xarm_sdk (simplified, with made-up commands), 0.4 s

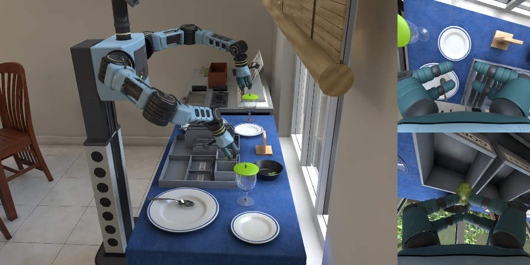R 509 -134 864, 41 14 -90, -37 93 -2, 11, tips 19 -13 108, 19 14 108, -19 5 109, -19 -8 109. L 567 285 1019, 16 4 -99, 21 -98 0, 28, tips 19 22 108, 19 -22 109, -19 -22 109, -19 22 109. Base. Camera 523 -1453 1591, -11 90 -42, 99 10 -4
right.set_servo_cartesian([509.4, -134.5, 864.5, -178.5, 25.4, -157.7])
right.set_gripper_position(85)
right.move_thumb(18.7, -13.3, 108.5)
right.move_index(18.6, 14.1, 108.3)
right.move_middle(-18.6, 5.2, 108.9)
right.move_ring(-18.6, -7.6, 108.7)
left.set_servo_cartesian([567.4, 284.6, 1018.9, -179.9, -9.5, 12.0])
left.set_gripper_position(214)
left.move_thumb(18.6, 21.9, 108.4)
left.move_index(18.6, -22.3, 108.7)
left.move_middle(-18.6, -22.2, 108.7)
left.move_ring(-18.6, 22.0, 108.5)
base.move(0.0, 0.0, 0.0)

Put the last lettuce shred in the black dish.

right.set_servo_cartesian([642.3, -120.3, 841.6, -179.0, 34.0, -175.2])
right.set_gripper_position(0)
right.move_thumb(18.8, -12.1, 107.3)
right.move_index(18.6, 11.1, 107.3)
right.move_middle(-18.6, 2.5, 107.5)
right.move_ring(-18.6, -3.6, 106.7)
left.set_servo_cartesian([461.3, 312.3, 939.9, -180.2, 2.4, 12.8])
left.set_gripper_position(197)
left.move_thumb(18.6, 22.0, 109.6)
left.move_index(18.6, -21.5, 109.6)
left.move_middle(-18.6, -21.3, 109.6)
left.move_ring(-18.6, 21.2, 109.4)
